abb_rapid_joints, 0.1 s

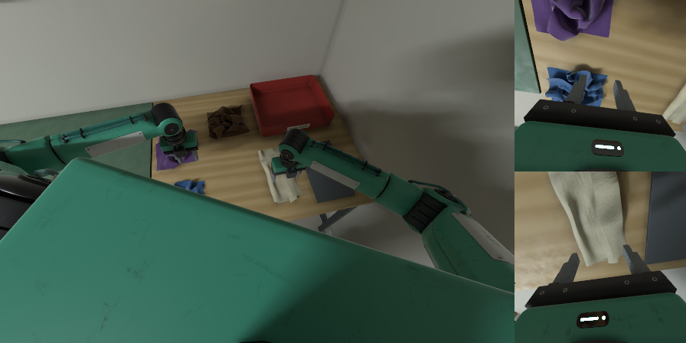R joints 49 15 -81 94 50 -90 47, 473 26 89, 0 -1 -100, 50 -87 1, 81. L joints 12 66 -37 118 58 -83 70, 413 391 130, -1 1 -100, 50 -87 -1, 50. Torso joints 786. Base. Head 18 62. Camera 116 22 778, 44 14 -88, 31 -95 0
T_ROB_R: MoveAbsJ [49.3,14.5,-81.4,94.3,50.2,-90.1,47.0], vmax, fine, tool0;
T_ROB_R: g_MoveTo 80.8;
T_ROB_L: MoveAbsJ [12.2,66.3,-36.7,118.1,58.1,-82.6,70.2], vmax, fine, tool0;
T_ROB_L: g_MoveTo 49.8;
Set_torso [786.0];
Set_base [0.0,0.0,0.0];
Set_head [18.0,62.0];

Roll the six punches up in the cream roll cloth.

T_ROB_R: MoveAbsJ [49.3,14.3,-81.4,93.8,50.3,-90.0,46.8], vmax, fine, tool0;
Set_head [17.9,62.0];
